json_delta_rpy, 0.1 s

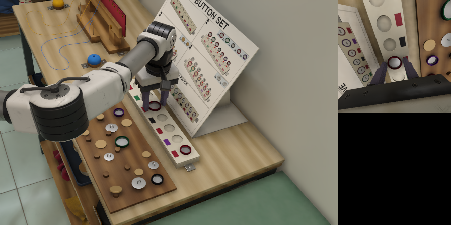R 761 193 33, 0 1 -100, -90 -44 -1, 45. Camera 716 -663 774, 8 74 -67, 100 -2 10

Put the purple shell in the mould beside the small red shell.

{"arm": {"grip": 0.47}}
